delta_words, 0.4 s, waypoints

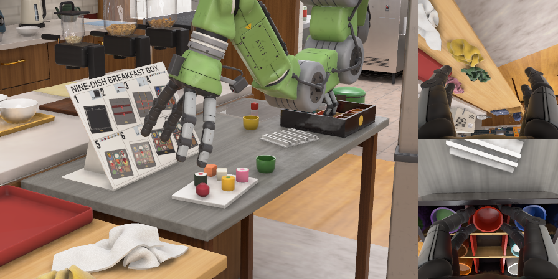R 368 595 2301, 0 100 0, -81 0 59, 44, tips 19 -30 147, 18 30 147, -18 30 147, -18 -30 147. L -58 319 1064, -34 93 -16, 43 0 -90, 126, tips 18 74 147, 18 -74 147, -18 -74 147, -18 74 147. Base. Camera 642, 0 28 96, 100 0 0

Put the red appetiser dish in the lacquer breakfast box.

R left 1 up 20 open 1t500499500i500500500m500502500r500498500 L right 0 B500500500
